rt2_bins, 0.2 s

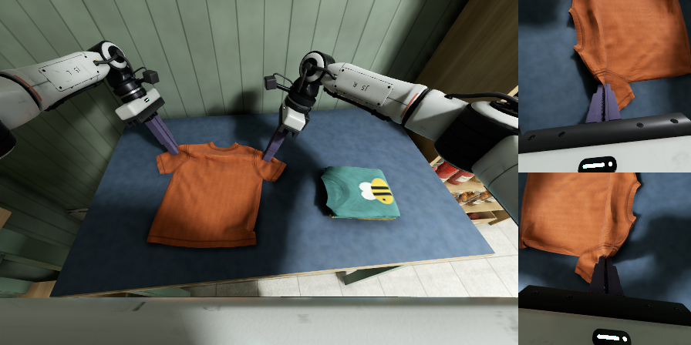R 529 -26 26, -19 39 -90, 97 -9 -24, 3. L 554 257 26, -26 -35 -90, -97 9 24, 3. Base. Head 0 54. Camera 143 0 481, 58 0 -81, 0 -100 0

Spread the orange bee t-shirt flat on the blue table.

0 128 128 128 128 128 128 255 128 128 128 128 128 128 219 128 128 128 128 128
